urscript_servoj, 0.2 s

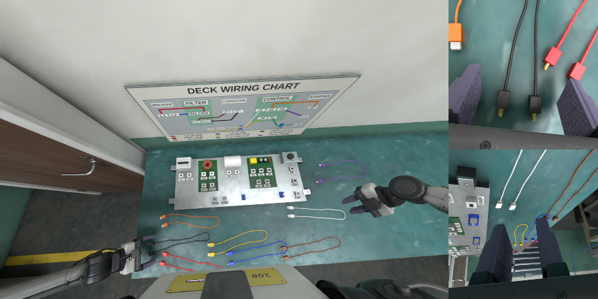R joints 10 105 -63 116 122 -47 54, 193 -484 156, -21 45 -87, -90 -43 0, 28. L joints -16 84 -70 124 9 2 -2, 73 311 34, 8 -65 -75, -99 -13 0, 82. Torso joints 524. Base. Head -4 69. Camera 216 -4 767, 36 -2 -93, -6 -100 0
servoj([0.1687, 1.8271, -1.0960, 2.0242, 2.1257, -0.8259, 0.9401]) # right
rq_move(178) # right
servoj([-0.2804, 1.4739, -1.2149, 2.1609, 0.1656, 0.0304, -0.0428]) # left
rq_move(33) # left
set_torso([0.524])
set_base([0.000, 0.000, 0.0000])
set_head([-0.0635, 1.2014])

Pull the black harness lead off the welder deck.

servoj([-0.2269, 1.4509, -1.2703, 2.1230, 0.1440, 0.0471, -0.0352]) # left
set_base([0.000, 0.000, -0.0001])
